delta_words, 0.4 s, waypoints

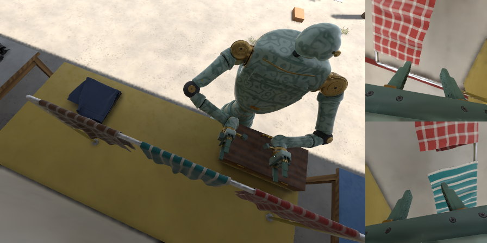R 250 785 174, -35 -26 -90, 9 -97 24, 61. L 511 791 69, -36 -25 -90, -9 97 -24, 61. Base. Camera 1073, 6 92 40, 100 -6 0

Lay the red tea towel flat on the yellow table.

R left 1 L left 1 B506546500
